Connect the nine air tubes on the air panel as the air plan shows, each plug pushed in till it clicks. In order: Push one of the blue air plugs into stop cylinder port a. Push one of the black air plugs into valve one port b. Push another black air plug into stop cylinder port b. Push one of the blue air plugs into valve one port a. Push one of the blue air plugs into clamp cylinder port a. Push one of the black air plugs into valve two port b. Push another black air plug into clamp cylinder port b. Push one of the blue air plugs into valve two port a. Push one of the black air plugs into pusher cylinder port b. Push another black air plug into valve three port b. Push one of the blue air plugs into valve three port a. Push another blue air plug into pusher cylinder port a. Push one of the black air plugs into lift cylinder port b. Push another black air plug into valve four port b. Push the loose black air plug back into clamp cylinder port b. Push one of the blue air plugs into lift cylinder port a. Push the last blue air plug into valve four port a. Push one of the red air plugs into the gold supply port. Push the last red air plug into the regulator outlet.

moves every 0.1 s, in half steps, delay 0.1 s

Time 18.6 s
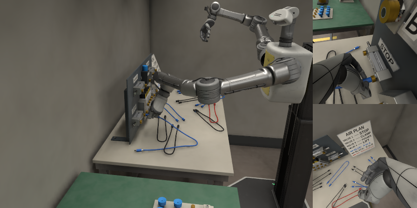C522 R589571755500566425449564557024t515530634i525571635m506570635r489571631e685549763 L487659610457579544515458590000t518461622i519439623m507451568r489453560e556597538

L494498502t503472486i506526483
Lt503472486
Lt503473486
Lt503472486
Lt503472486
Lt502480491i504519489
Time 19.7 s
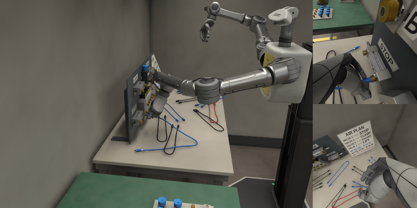C522 R589571755500566425449564557024t515530634i525571635m506570635r489571631e685549763 L487659610457579544515458589003t517463622i519436624m507451568r489453560e556597538

L513488491t500503499i500498499
L522480479498500501500t499507500i499493500m500501504r500502504
L532472466496500501500t499506500m500502507r500503507
L543466451494500502500m500501509r500502508
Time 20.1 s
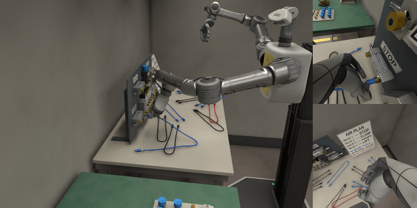C522 R590571755500566425449564557024t515530634i525571635m506570635r489571631e685549763 L491655606456579543516459590010t517468622i518431623m507453571r489455564e557595533

L552464435490500502500m500501508r500501506
L557470420486500503500m500500505r500500504
L559478413482500505500m500500503r500500503
L558490407481500505500
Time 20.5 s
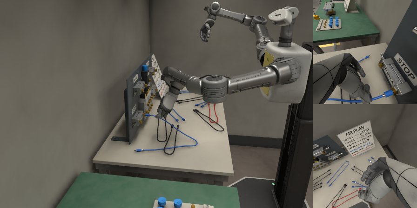C522 R590571755499566425449564557024t515530634i525571635m506570635r489571631e685549763 L503649590454581536517468593012t516469622i518429624m507453579r489456570e561589519

L554502402481498505500
L550514401481498505500
L545524401481498505500
L542536402481498505500
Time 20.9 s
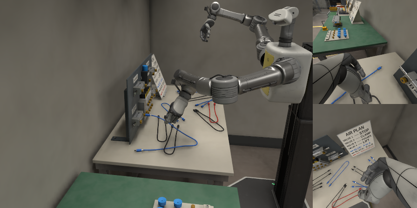C522 R590571755499566425449564557024t515530634i525571635m506570635r489571631e685549763 L513652570450583525517481597012t516469622i518429624m507453580r489456571e569586505

L539546408482498505500
L535556418482500505500
L528564429482500505500
L521564445486498503500
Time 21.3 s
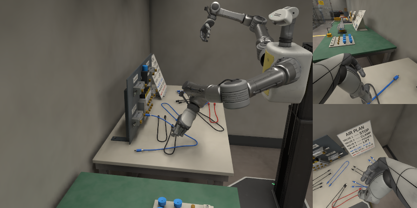C522 R590571755499566425449564557024t515530634i525571635m506570635r489571631e685549763 L520663552447583514518494598012t516469622i518429624m507453580r489456571e575588496

L515558462491498504500
L510542477493500503500
L506526489
L504512494
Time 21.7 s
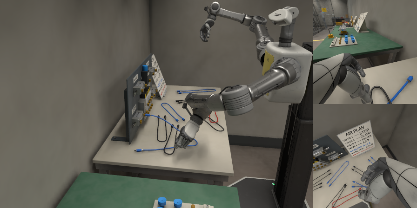C522 R590571755500566425449564557024t515530634i525571635m506570635r489571631e685549763 L522673547445583510518500598012t516469622i518429624m507453580r489456571e576593496

hold
hold
L499498498
L494506500
L485514501
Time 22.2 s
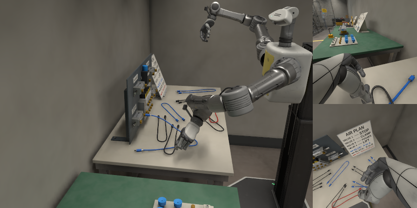C522 R590571755499566425449564557024t515530634i525571635m506570635r489571631e685549763 L521673547445583510517500598012t516469622i518429624m507453580r489456571e576594496

L475522503
L470528505
L472530504
L479526502
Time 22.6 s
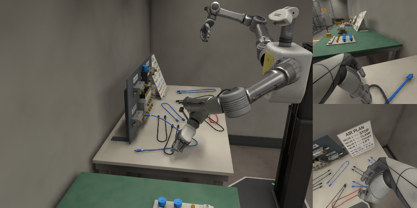C522 R590571755499566425449564557024t515530634i525571635m506570635r489571631e685549763 L516679548445583509517500598012t516469622i518429624m507453580r489456571e574598499

L489522500
L497520499
L502518499
L501518497
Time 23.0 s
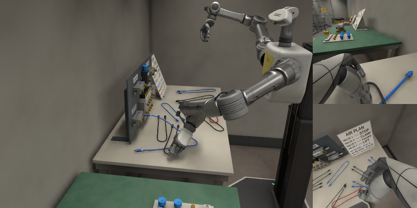C522 R590571755499566425449564557024t515530634i525571635m506570635r489571631e685549763 L514684548445583510517500598012t516469622i518429624m507453580r489456571e574601501

L501516497
L502512499
hold
L503504497t500500501
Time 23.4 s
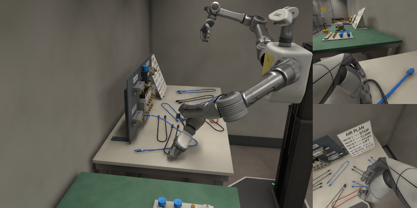C522 R590571755499566425449564557024t515530634i525571635m506570635r489571631e685549763 L513686548445583510517500598011t517469621i518429623m507453580r489456571e574602502

Li500501501
Lt500496501i500504501
hold
Lt501496500i501505500
Lt501495500i501505500
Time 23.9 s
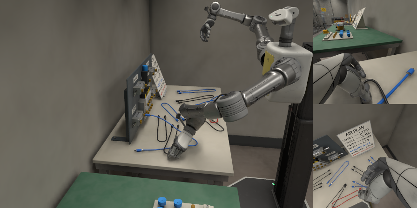C522 R590571755499566425449564557024t515530634i525571635m506570635r489571631e685549763 L514686548445583510517500598007t517466622i518433624m507453580r489456571e574602501

L502504499i501505500
Lt501496500i500505500
Lt501496500i500504500
Li500504500
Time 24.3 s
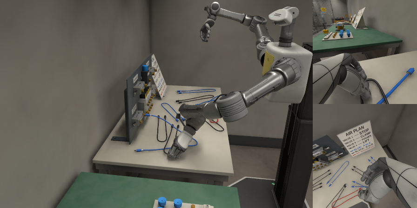C522 R590571755499566425449564557024t515530634i525571635m506570635r489571631e685549763 L514686548445583510517500598000t518462622i519438623m507453580r489456571e574602502

Lt500496500i500504500
Li500505500
Lt501496500
Lt501495500i501505499
